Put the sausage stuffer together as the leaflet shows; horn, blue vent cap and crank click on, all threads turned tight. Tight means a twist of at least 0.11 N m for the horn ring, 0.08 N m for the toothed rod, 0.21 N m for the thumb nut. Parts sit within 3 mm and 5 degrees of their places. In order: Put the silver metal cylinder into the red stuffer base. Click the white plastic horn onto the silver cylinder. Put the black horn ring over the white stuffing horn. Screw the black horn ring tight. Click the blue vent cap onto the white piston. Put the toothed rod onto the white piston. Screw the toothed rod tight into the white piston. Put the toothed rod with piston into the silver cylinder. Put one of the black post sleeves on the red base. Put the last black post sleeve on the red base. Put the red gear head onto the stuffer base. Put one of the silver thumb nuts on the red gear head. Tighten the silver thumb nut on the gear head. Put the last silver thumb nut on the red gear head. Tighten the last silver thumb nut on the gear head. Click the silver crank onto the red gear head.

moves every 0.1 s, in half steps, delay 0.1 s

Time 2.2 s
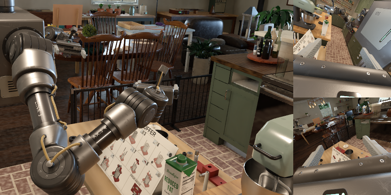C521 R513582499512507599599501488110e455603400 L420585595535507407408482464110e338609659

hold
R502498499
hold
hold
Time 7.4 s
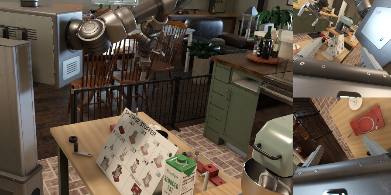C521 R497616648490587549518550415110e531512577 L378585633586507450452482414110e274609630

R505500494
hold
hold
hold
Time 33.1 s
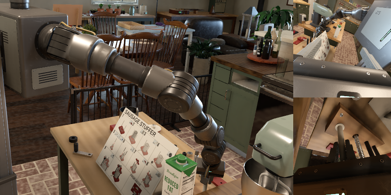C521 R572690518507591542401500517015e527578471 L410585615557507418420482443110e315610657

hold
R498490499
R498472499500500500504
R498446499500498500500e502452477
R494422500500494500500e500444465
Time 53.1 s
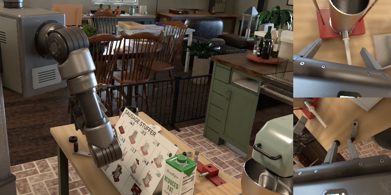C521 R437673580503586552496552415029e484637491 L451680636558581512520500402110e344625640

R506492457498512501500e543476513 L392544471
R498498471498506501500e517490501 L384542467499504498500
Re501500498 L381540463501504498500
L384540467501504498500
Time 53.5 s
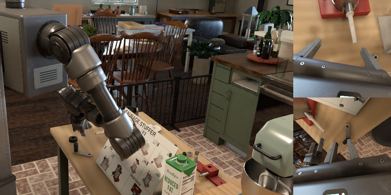C521 R439671573506586551490551415029e490634492 L430689630558581510517500402110e322626638

L396544470499504498500
L410548476499504498500
L441546482
R500500500 L479542492
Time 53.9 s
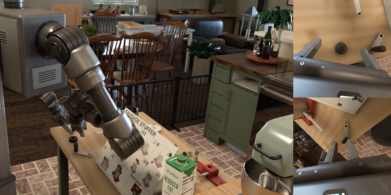C521 R438671573506586550490551414029e490634492 L411697624560580509515500401110e306625633

L508528498
L513516501
hold
hold
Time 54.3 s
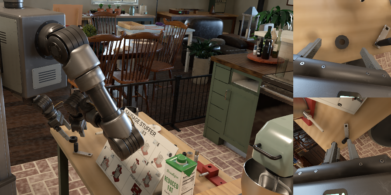C521 R438671573506586550490551414029e490634492 L411702624560580509515500401110e308627632

hold
hold
hold
L500500500500500500460
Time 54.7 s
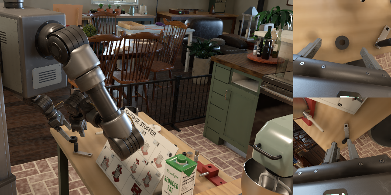C521 R438671573506586550490551414029e490634492 L410702624560580509515500401110e308627632

L500500500500500500460
L500500500500500500460
L499500498500500500473
hold
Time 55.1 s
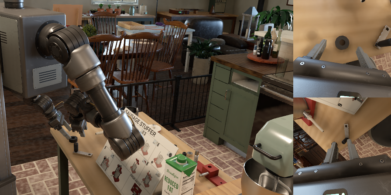C521 R438671573506586550490551414029e490634492 L411702624560580509515500401070e308627632

hold
L504504501
L511512501502500499500
L520522503501500498500
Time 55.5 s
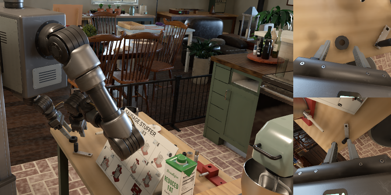C521 R438671573506586550490551414029e490634492 L411703624560580509515500401065e309628631

L524530504
L524530504
L521526502
L515516502
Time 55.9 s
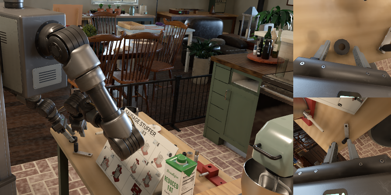C521 R438671573506586550490551414029e490634492 L416709624561579509515500401065e314631629

hold
L501502502
hold
hold
L499500498500500500460
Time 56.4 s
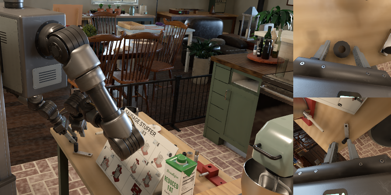C521 R438671573506586550490551414029e490634492 L417710625561579509515500401065e315631629

L499500498500500500460
L500500500500500500460
L500500500500500500460
R502498501 L500496500500500500490
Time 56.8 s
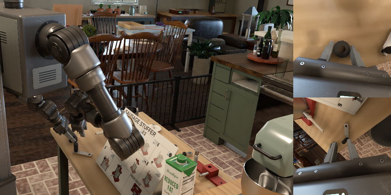C521 R438671573506586550490551414029e490634492 L417710625561579509515500401045e315631629

R512490513502502499500 L500480500500500500490
R522478527506504498500 L500462500500498500490
R540458547510508497500 L499444502493488498500
R556442565513512494500 L494436502484476494500
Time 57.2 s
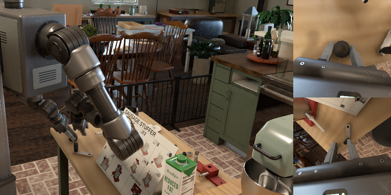C521 R441668576508585552489552416029e488635491 L416705624561579510516500401045e313629631

R565436575515514494500 L490448503473460491500
R569432580519512494500e502500537 L488464503465448487500
R572430583519512494500e499502540 L488476503458442485500
R573428581519512494500 L488476503458442485500
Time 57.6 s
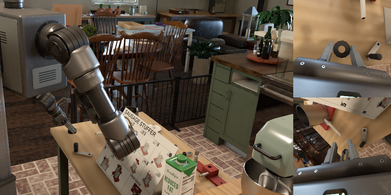C521 R453656590515579559484561423029e486637497 L415696625563577512541480411045e307629628

R571430579519514494500 L488476503458442485500
R573430579519514494500 L487478504458442485500
R580430575519516494500 L487478504458442483500
R587438562519518494500 L487478504458444483500
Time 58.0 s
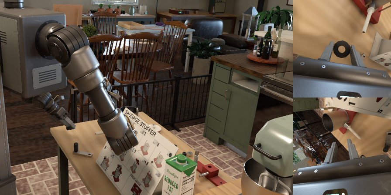C521 R467643605523571567480570432029e484638506 L412692626565575515567453442045e301630623

R599448540519526493500 L488476503455444482500
R606466513515532494500e631412508 L488476503457444481500
R607480490513534494500 L490476503457444479500e475506464
R593494475512530497500 L490478503457446481500e477506463
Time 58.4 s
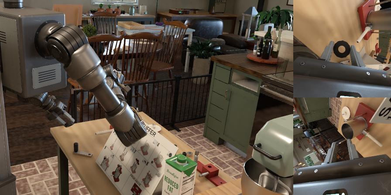C521 R485634612538562569472578445029e503624510 L410687627568571519574434486045e296631618

R569496474510524497500 L488476503455446480500
R544500481506518498500 L485476504455448480500
R518502491 L485476504454448478500
L487478504454448478500
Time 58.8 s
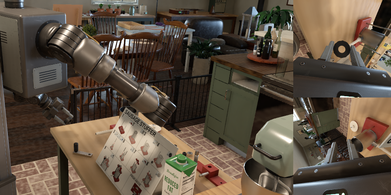C521 R498633607549557566466582454029e518606509 L408682627570568522561427531045e292631612

L488478503454448476500
L488476501454450476500
L487476504452450476500
R500500500 L487476504452450476500
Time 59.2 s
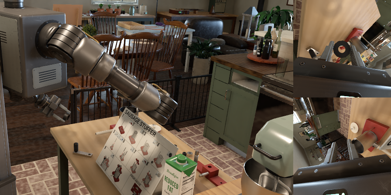C521 R498634607549558565466582454029e517607509 L405678628572565525533436570045e288631607

L487478506451450475500
L488476503452452472500
L488476503452452472500
L488476501453454474500
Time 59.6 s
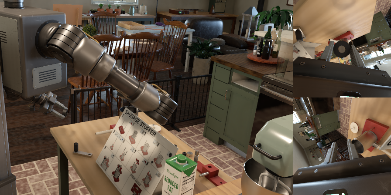C521 R498634607549558565466582454029e517608509 L403674629574561529497461592045e285631602

L488478503454458476500
L490482503458462477500
L492486502468470482500
L494490502480480487500
